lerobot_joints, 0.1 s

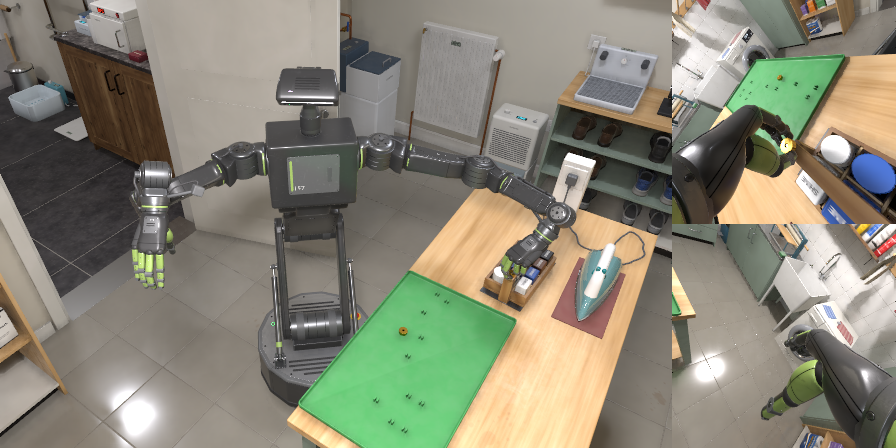R joints 86 57 -40 89 63 -105 27, 520 -396 351, 0 0 -100, 99 -16 0, 96, tips 15 -12 123, 21 106 124, 4 106 125, -13 107 122, -28 104 102. L joints 77 71 -70 44 120 -98 -98, 431 563 127, 2 -2 -100, -30 95 -2, 15, tips 18 -32 124, 26 -64 126, 6 -61 124, -10 -42 57, -22 -41 52. Torso joints 435. Base. Camera 1485 -103 1256, -76 10 -64, 12 99 0
{"right_j1.pos": 85.9, "right_j2.pos": 56.8, "right_j3.pos": -40.2, "right_j4.pos": 89.2, "right_j5.pos": 62.6, "right_j6.pos": -104.6, "right_j7.pos": 26.7, "right_grip.pos": 100, "right_thumb_x.pos": 15.0, "right_thumb_y.pos": -12.0, "right_thumb_z.pos": 123.1, "right_index_x.pos": 21.1, "right_index_y.pos": 105.6, "right_index_z.pos": 124.2, "right_middle_x.pos": 4.0, "right_middle_y.pos": 106.3, "right_middle_z.pos": 125.3, "right_ring_x.pos": -12.5, "right_ring_y.pos": 106.7, "right_ring_z.pos": 121.6, "right_little_x.pos": -28.1, "right_little_y.pos": 104.4, "right_little_z.pos": 102.2, "left_j1.pos": 76.7, "left_j2.pos": 71.1, "left_j3.pos": -69.6, "left_j4.pos": 43.7, "left_j5.pos": 119.6, "left_j6.pos": -97.6, "left_j7.pos": -97.7, "left_grip.pos": 16, "left_thumb_x.pos": 18.3, "left_thumb_y.pos": -32.0, "left_thumb_z.pos": 123.6, "left_index_x.pos": 25.6, "left_index_y.pos": -63.6, "left_index_z.pos": 126.0, "left_middle_x.pos": 5.7, "left_middle_y.pos": -61.3, "left_middle_z.pos": 124.3, "left_ring_x.pos": -10.2, "left_ring_y.pos": -41.7, "left_ring_z.pos": 56.8, "left_little_x.pos": -21.8, "left_little_y.pos": -41.4, "left_little_z.pos": 51.6, "t1.pos": 434.9, "forward.pos": 0.0, "left.pos": 0.0, "turn_left.pos": 0.0}

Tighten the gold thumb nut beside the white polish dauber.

{"right_j1.pos": 85.9, "right_j2.pos": 56.9, "right_j3.pos": -40.1, "right_j4.pos": 89.4, "right_j5.pos": 62.7, "right_j6.pos": -104.7, "right_j7.pos": 26.8, "right_grip.pos": 100, "right_thumb_x.pos": 14.9, "right_thumb_y.pos": -12.0, "right_thumb_z.pos": 123.1, "right_index_x.pos": 21.1, "right_index_y.pos": 105.6, "right_index_z.pos": 124.3, "right_middle_x.pos": 3.9, "right_middle_y.pos": 106.3, "right_middle_z.pos": 125.3, "right_ring_x.pos": -12.6, "right_ring_y.pos": 106.7, "right_ring_z.pos": 121.6, "right_little_x.pos": -28.2, "right_little_y.pos": 104.3, "right_little_z.pos": 102.2, "left_j1.pos": 78.8, "left_j2.pos": 66.4, "left_j3.pos": -69.7, "left_j4.pos": 36.2, "left_j5.pos": 116.1, "left_j6.pos": -104.9, "left_j7.pos": -107.4, "left_grip.pos": 0, "left_thumb_x.pos": 15.3, "left_thumb_y.pos": -51.8, "left_thumb_z.pos": 116.7, "left_index_x.pos": 21.5, "left_index_y.pos": -47.5, "left_index_z.pos": 121.0, "left_middle_x.pos": 5.3, "left_middle_y.pos": -54.7, "left_middle_z.pos": 121.2, "left_ring_x.pos": -10.6, "left_ring_y.pos": -42.0, "left_ring_z.pos": 56.6, "left_little_x.pos": -21.4, "left_little_y.pos": -41.5, "left_little_z.pos": 51.5, "t1.pos": 434.9, "forward.pos": 0.1, "left.pos": 0.0, "turn_left.pos": 0.0}
